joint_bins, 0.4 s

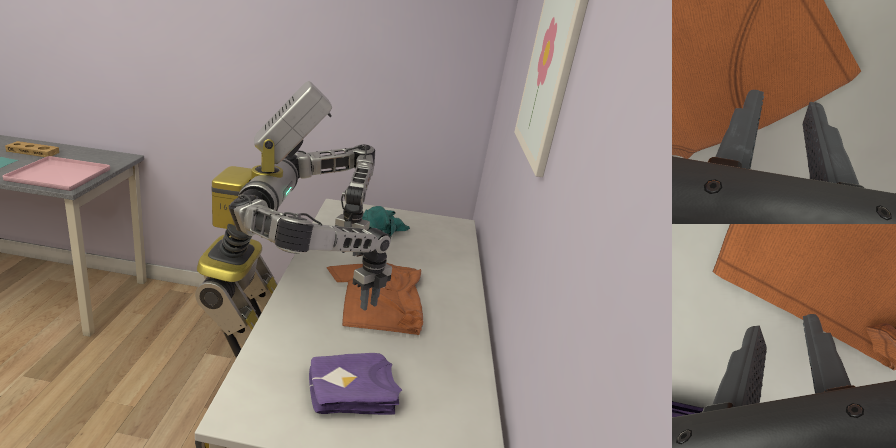R joints 111 50 -121 105 -81 73 -89, 436 -240 865, 0 0 -100, 65 76 0, 30. L joints 98 32 -102 124 -88 80 -15, 327 77 866, 1 0 -100, -96 27 -1, 32. Torso joints 335. Base. Camera 514 -1608 1735, -13 90 -41, 98 18 8

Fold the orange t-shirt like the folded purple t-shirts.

120 144 117 156 106 115 183 69 113 123 115 149 102 120 196 74 128 128 128 128
